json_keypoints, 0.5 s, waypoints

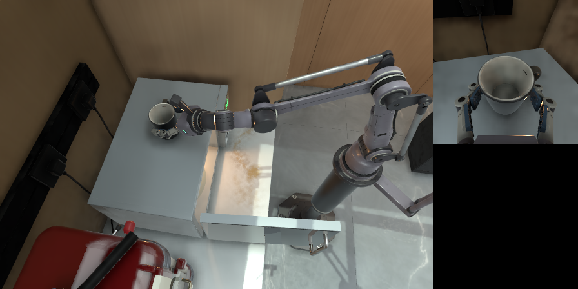R 514 -427 327, 45 -75 -47, -86 -52 0, 77. Camera 618 83 1025, -23 -43 -87, -82 58 -6
{"arm": {"points": [459.8, -336.2, 383.9, 556.0, -401.7, 327.1, 472.6, -451.8, 327.0]}}

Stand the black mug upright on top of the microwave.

{"arm": {"points": [460.0, -336.2, 381.6, 566.9, -395.2, 324.8, 461.9, -458.3, 324.7]}}
